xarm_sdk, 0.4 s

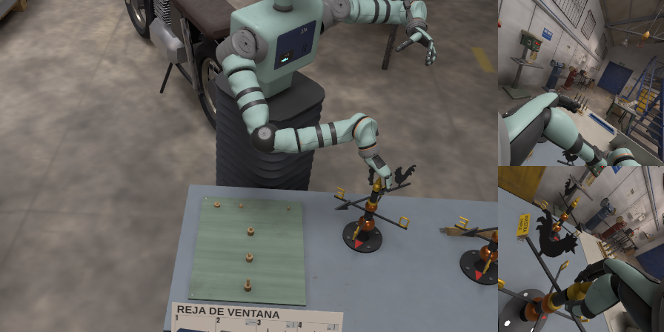R 576 -113 1001, 0 -1 -100, 100 -4 0, 29, tips 12 18 105, 20 60 105, 5 60 105. L 452 119 1322, 13 -94 -31, -99 -13 -3, 81, tips 13 10 103, 18 -89 104, 3 -89 105. Base. Camera 1112 -1195 2124, -52 51 -68, 67 74 4
right.set_servo_cartesian([576.0, -112.8, 1000.5, -179.8, 0.7, 87.9])
right.set_gripper_position(303)
right.move_thumb(12.4, 18.5, 104.7)
right.move_index(19.8, 59.9, 104.8)
right.move_middle(4.8, 59.7, 105.0)
left.set_servo_cartesian([452.0, 119.1, 1321.9, -175.0, -72.1, -87.3])
left.set_gripper_position(850)
left.move_thumb(12.7, 10.3, 103.3)
left.move_index(17.8, -89.0, 104.3)
left.move_middle(3.4, -89.5, 105.3)
base.move(0.0, 0.0, 0.0)

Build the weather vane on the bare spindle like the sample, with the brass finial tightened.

right.set_servo_cartesian([576.9, -112.7, 1001.6, -179.7, -0.3, 133.5])
right.set_gripper_position(300)
right.move_thumb(12.3, 18.6, 104.7)
right.move_index(19.8, 59.9, 105.8)
right.move_middle(4.8, 59.8, 105.0)
left.set_servo_cartesian([451.9, 118.6, 1321.8, -174.8, -72.0, -87.5])
base.move(0.1, 0.0, 0.0)
